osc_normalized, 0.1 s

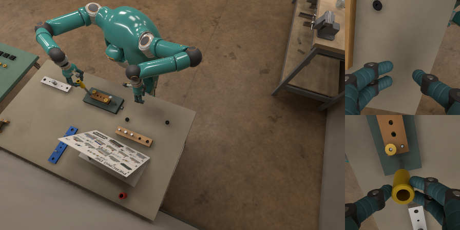R 439 -41 1046, 3 -2 -100, 100 9 2, 22, tips 0 -21 145, 12 17 147, -12 19 147. L 290 372 1069, 0 0 -100, -91 -42 0, 26, tips 0 22 146, 12 -21 146, -12 -21 146. Base. Camera 579 846 1983, -31 -26 -92, -61 79 -2

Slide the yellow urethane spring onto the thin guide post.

[0.000, -0.001, -0.016, 0.000, 0.000, 0.000, 0.88, 0.000, 0.000, 0.000, 0.000, 0.000, 0.000, 0.000, 0.000, 0.000, 0.000, 0.000, 0.000, 0.000, 0.000, 0.000, 0.58, 0.000, 0.000, 0.000, 0.000, 0.000, 0.000, 0.000, 0.000, 0.000, 0.000, 0.000, 0.000]
